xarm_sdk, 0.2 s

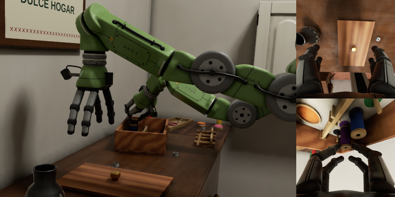R 720 -283 96, 56 -44 -70, 61 79 0, 25, tips 18 -19 147, 18 21 146, -18 15 145, -18 -12 145. L 638 245 170, 0 0 -100, 0 -100 0, 126, tips 18 74 147, 18 -74 147, -18 -74 147, -18 74 147. Base. Camera 249 1006 359, 30 -94 -14, -95 -31 5
right.set_servo_cartesian([720.4, -282.8, 95.7, -179.8, 45.2, 142.5])
right.set_gripper_position(165)
right.move_thumb(18.3, -19.2, 146.6)
right.move_index(18.4, 21.3, 146.5)
right.move_middle(-18.4, 14.8, 145.2)
right.move_ring(-18.4, -12.2, 145.2)
left.set_servo_cartesian([637.7, 245.2, 170.2, 180.0, 0.0, 0.0])
left.set_gripper_position(850)
left.move_thumb(18.4, 74.0, 146.6)
left.move_index(18.4, -74.1, 146.5)
left.move_middle(-18.4, -74.1, 146.5)
left.move_ring(-18.4, 74.1, 146.5)
base.move(0.0, 0.0, 0.0)

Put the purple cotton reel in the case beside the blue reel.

right.set_servo_cartesian([719.8, -282.5, 83.9, -179.8, 45.2, 142.5])
right.set_gripper_position(67)
right.move_thumb(18.3, -14.3, 145.1)
right.move_index(18.4, 14.9, 144.9)
right.move_middle(-18.4, 14.7, 145.3)
right.move_ring(-18.4, -12.1, 145.2)
left.set_servo_cartesian([637.7, 245.4, 170.2, 180.0, 0.0, 0.0])
base.move(0.1, 0.2, 0.0)
